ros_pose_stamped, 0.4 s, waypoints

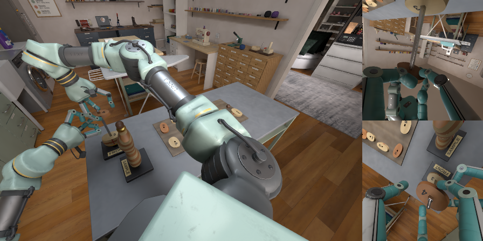R 590 -284 246, -14 -28 -95, 48 82 -31, 68, tips 0 -42 146, 37 21 146, -37 21 146. L 613 -234 219, 37 -92 -14, 64 36 -68, 9, tips 0 0 147, 17 -9 108, -16 -10 108. Base. Head -59 42. Camera 71 -73 597, 38 -63 -67, -85 -52 0
right_pose: {position: {x: 0.5898, y: -0.2844, z: 0.2462}, orientation: {x: -0.255, y: -0.954, z: 0.154, w: 0.032}}
right_gripper: {position: 0.0681}
right_thumb: {thumb_x: 0.0000, thumb_y: -0.0419, thumb_z: 0.1463}
right_index: {index_x: 0.0367, index_y: 0.0209, index_z: 0.1464}
right_middle: {middle_x: -0.0365, middle_y: 0.0208, middle_z: 0.1462}
left_pose: {position: {x: 0.6127, y: -0.2340, z: 0.2193}, orientation: {x: 0.162, y: 0.738, z: -0.540, w: 0.370}}
left_gripper: {position: 0.0093}
left_thumb: {thumb_x: 0.0000, thumb_y: 0.0000, thumb_z: 0.1469}
left_index: {index_x: 0.0166, index_y: -0.0094, index_z: 0.1084}
left_middle: {middle_x: -0.0162, middle_y: -0.0095, middle_z: 0.1079}
base: {forward: 0.0000, left: 0.0000, turn_left: 0.000}
head: {pan: -1.026, tilt: 0.735}

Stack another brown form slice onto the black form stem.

right_pose: {position: {x: 0.5894, y: -0.2837, z: 0.2511}, orientation: {x: -0.254, y: -0.954, z: 0.157, w: 0.033}}
right_gripper: {position: 0.0697}
right_thumb: {thumb_x: 0.0000, thumb_y: -0.0426, thumb_z: 0.1463}
right_index: {index_x: 0.0376, index_y: 0.0216, index_z: 0.1465}
right_middle: {middle_x: -0.0367, middle_y: 0.0218, middle_z: 0.1462}
left_pose: {position: {x: 0.6127, y: -0.2336, z: 0.2164}, orientation: {x: 0.162, y: 0.738, z: -0.540, w: 0.371}}
left_gripper: {position: 0.0103}
left_thumb: {thumb_x: 0.0000, thumb_y: -0.0009, thumb_z: 0.1468}
left_index: {index_x: 0.0165, index_y: -0.0098, index_z: 0.1082}
left_middle: {middle_x: -0.0159, middle_y: -0.0092, middle_z: 0.1084}
base: {forward: -0.0001, left: -0.0002, turn_left: 0.000}
